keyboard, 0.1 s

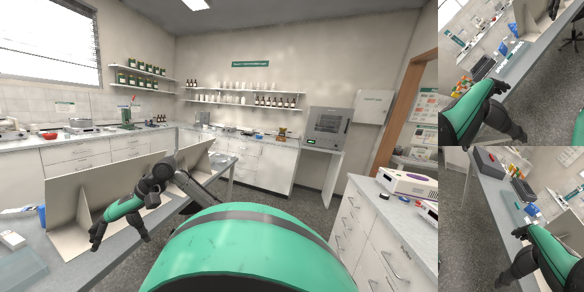R -219 361 329, 0 100 -1, -97 0 -26, 96, tips 15 -12 123, 21 106 124, 4 106 125, -13 107 122, -28 104 102. L -316 335 -76, 1 100 0, 71 0 -70, 96, tips 15 12 123, 21 -106 124, 4 -106 125, -13 -107 122, -28 -104 102. Base. Head -80 14. Camera 1384, 2 25 97, 100 -9 0

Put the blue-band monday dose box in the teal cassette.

B 0 -3 -0.1
